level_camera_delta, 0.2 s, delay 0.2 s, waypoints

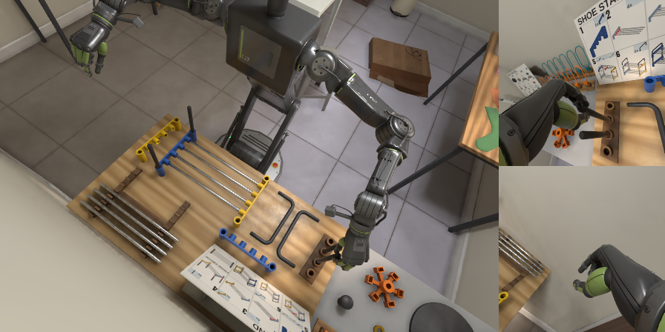R -419 633 631, -23 91 -35, -35 -42 -84, 7, tips 15 31 125, 16 63 125, 6 43 74, -10 40 66, -22 39 59. L 376 826 120, -1 100 0, 6 0 100, 8, tips 15 -35 124, 24 -57 125, 6 -58 125, -10 -41 58, -21 -40 52. Base. Camera 1037, 10 89 45, 99 -11 0

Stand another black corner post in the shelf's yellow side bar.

R500500500501500500499t501500499i500500500m500500499r500500500l500500500 L452477521500500500492t501494498i499504499m500504498r499498498l500499499 B499500500
